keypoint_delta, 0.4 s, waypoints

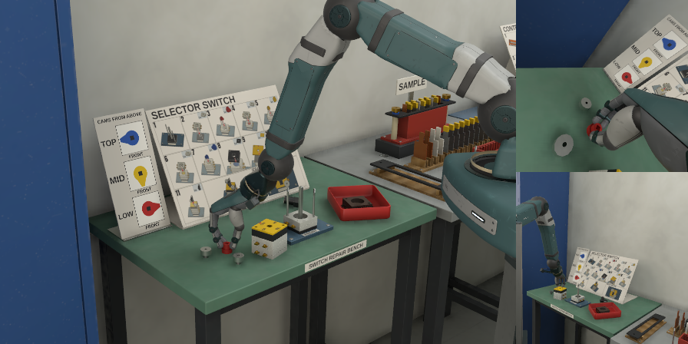R -67 732 1479, 0 100 0, -87 0 49, 12, tips 15 32 124, 24 59 126, 7 60 125. Base. Camera 757, 0 36 93, 100 0 0

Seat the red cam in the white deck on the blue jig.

R500494500489501506511501494t501506499i499496499m500496499 B500500500
